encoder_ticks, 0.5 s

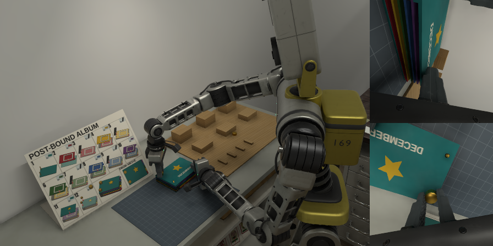R joints 70 15 -84 57 73 -80 38, 548 -105 52, 0 0 -100, -7 100 0, 20. L joints 10 0 -48 84 -148 19 65, 424 -166 47, 55 -79 -28, 16 -23 96, 0. Torso joints 465. Base. Camera 134 1005 973, 22 -83 -51, -97 -21 -8
2844,2220,1090,2695,2882,1141,2484,20,2159,2051,1504,3004,361,2259,2783,0,465,0,0,2048

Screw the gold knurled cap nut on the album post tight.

2818,2215,1145,2692,2836,1114,3188,11,2159,2051,1506,3001,360,2262,2783,0,464,0,0,2048
